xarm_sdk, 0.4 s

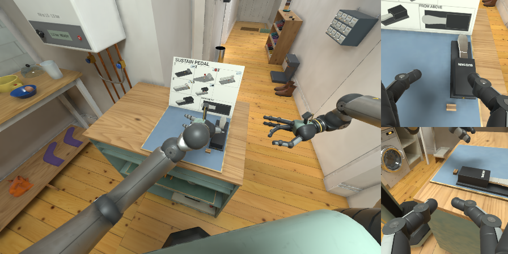R 418 -438 148, 8 92 -37, 100 -8 0, 19, tips 0 -19 145, 23 102 129, 0 18 147, -23 102 129. L 532 -172 163, 68 -38 -62, -49 -87 -1, 68, tips 0 44 145, 23 -99 132, 0 -42 146, -23 -99 132. Head -11 48. Camera 131 -19 629, 65 -13 -75, -20 -98 0
right.set_servo_cartesian([418.1, -437.6, 148.1, 179.3, -68.0, 85.9])
right.set_gripper_position(131)
right.move_thumb(0.0, -19.5, 144.8)
right.move_index(23.0, 102.5, 129.2)
right.move_middle(0.0, 17.7, 146.5)
right.move_ring(-23.0, 102.5, 129.1)
left.set_servo_cartesian([532.4, -172.4, 163.2, -179.5, -51.3, -29.9])
left.set_gripper_position(459)
left.move_thumb(0.0, 43.8, 145.2)
left.move_index(23.0, -99.1, 132.3)
left.move_middle(0.0, -42.0, 146.4)
left.move_ring(-23.0, -99.1, 132.3)
head.move(-11.3, 48.1)

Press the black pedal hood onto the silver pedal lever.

right.set_servo_cartesian([418.0, -437.7, 148.0, 179.3, -68.0, 85.8])
right.set_gripper_position(129)
right.move_thumb(0.0, -19.4, 144.8)
right.move_middle(0.0, 17.4, 145.8)
right.move_ring(-23.0, 102.6, 129.1)
left.set_servo_cartesian([529.6, -127.4, 185.5, -179.1, -51.5, -30.2])
left.set_gripper_position(458)
left.move_thumb(0.0, 44.2, 145.3)
left.move_index(23.0, -102.6, 129.3)
left.move_middle(0.0, -41.7, 146.4)
left.move_ring(-23.0, -102.6, 129.3)
